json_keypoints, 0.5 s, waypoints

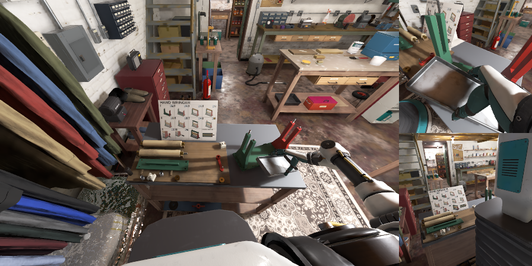R 357 -489 106, -10 52 -85, 98 18 0, 96, tips 15 -12 123, 21 109 123, 4 108 124, -12 108 121, -27 102 104. Base. Head -8 48. Camera 68 -18 758, 66 -9 -75, -14 -99 0
{"arm": {"points": [368.3, -550.7, 207.6, 299.8, -499.2, 105.5, 413.8, -477.8, 105.7], "thumb": [14.9, -11.9, 122.7], "index": [21.2, 109.4, 122.7], "middle": [4.1, 107.7, 124.5], "ring": [-12.3, 108.1, 120.8], "little": [-27.4, 102.0, 103.5]}, "base": [0.0, 0.0, 0.000], "head": [-0.143, 0.842]}

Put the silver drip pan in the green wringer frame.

{"arm": {"points": [450.9, -538.8, 201.0, 385.7, -486.1, 99.0, 494.2, -466.6, 99.2], "thumb": [13.9, 31.1, 123.7], "index": [20.2, 76.4, 128.7], "middle": [4.5, 89.9, 126.2], "ring": [-11.5, 102.7, 122.0], "little": [-27.4, 99.0, 105.5]}}
